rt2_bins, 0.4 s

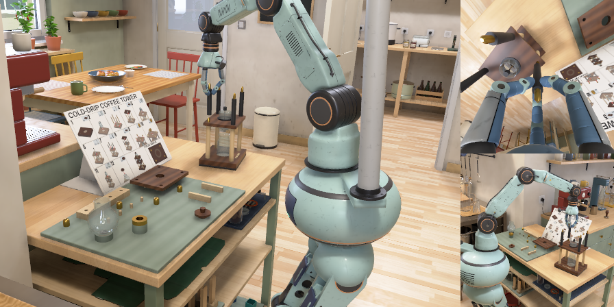R 370 -430 297, 0 0 -100, 100 7 0, 11, tips 0 -13 145, 12 7 146, -12 7 146. Base. Camera 262 1290 657, 1 -94 -33, -100 -3 4

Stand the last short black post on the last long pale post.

0 128 129 112 128 128 128 233 128 128 128 128 128 128 128 128 128 128 128 128
